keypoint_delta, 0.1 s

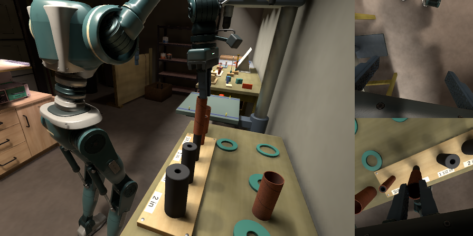R 88 156 507, 13 99 -7, -47 0 -88, 19. L -258 167 1060, 0 100 0, -81 0 59, 110. Base. Camera 408, 2 43 90, 100 -6 0

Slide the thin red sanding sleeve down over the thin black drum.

R501531500500500499500500499 L500500500 B500500500
